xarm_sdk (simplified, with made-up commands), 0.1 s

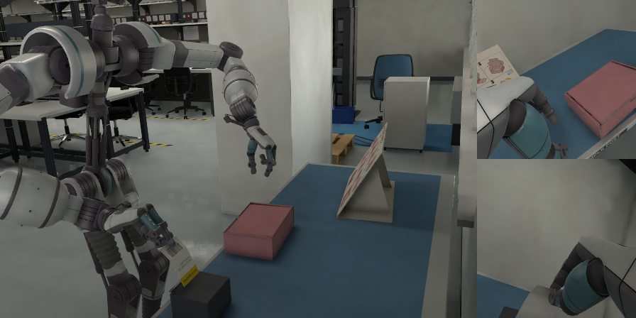R 519 -386 181, 79 0 -62, 61 -19 77, 0, tips 21 49 153, 25 65 154, 9 56 79. L 507 235 166, -4 -20 -98, -98 19 0, 22, tips 21 -28 153, 22 -88 154, 9 -54 93. Base. Camera 1155 -1194 714, -44 85 -30, 90 44 -6
right.set_servo_cartesian([518.6, -385.7, 180.5, 128.6, -8.5, 83.4])
right.set_gripper_position(0)
right.move_thumb(21.4, 49.4, 152.6)
right.move_index(25.3, 65.3, 154.2)
right.move_middle(8.6, 56.0, 78.5)
left.set_servo_cartesian([507.2, 234.9, 165.5, 179.8, -12.0, -100.7])
left.set_gripper_position(159)
left.move_thumb(21.1, -28.4, 152.8)
left.move_index(22.4, -88.0, 154.3)
left.move_middle(8.9, -54.2, 93.2)
base.move(0.0, 0.0, 0.0)

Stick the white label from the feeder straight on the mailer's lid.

right.set_servo_cartesian([520.2, -377.2, 203.5, 130.2, -8.6, 83.4])
right.set_gripper_position(4)
right.move_thumb(21.7, 56.2, 150.6)
right.move_index(26.4, 58.1, 151.6)
right.move_middle(8.6, 56.4, 78.8)
left.set_servo_cartesian([507.5, 234.7, 165.4, 179.7, -11.9, -100.7])
left.set_gripper_position(162)
left.move_thumb(21.3, -28.0, 152.9)
left.move_index(22.3, -88.3, 154.4)
left.move_middle(8.8, -54.2, 93.3)
base.move(0.0, 0.1, 0.0)
